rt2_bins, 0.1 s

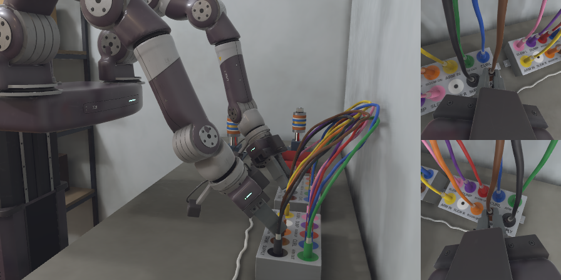R 549 -143 962, 58 33 -74, 49 -87 0, 12. L 549 113 966, 58 -32 -75, -48 -88 0, 12. Base. Camera 612 -810 1257, -27 94 -20, 96 27 0

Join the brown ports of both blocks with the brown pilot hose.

0 128 129 127 128 128 128 254 128 128 127 128 128 128 254 128 128 128
